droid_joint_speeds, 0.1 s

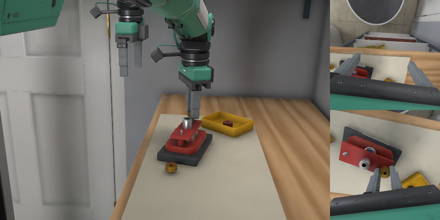R joints 81 6 -107 92 -100 73 -118, 495 80 92, 0 0 -100, -45 89 0, 22. L joints 113 29 -135 144 73 -55 112, 313 151 181, 0 0 -100, 0 100 0, 110. Torso joints 727. Camera 621 -777 382, -21 93 -31, 97 23 1

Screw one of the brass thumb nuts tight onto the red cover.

[-0.02, 0.00, -0.02, -0.02, -0.02, -0.02, -0.01, 1.00, 0.00, 0.00, 0.00, 0.00, 0.00, 0.00, 0.00, 0.00, 0.000]
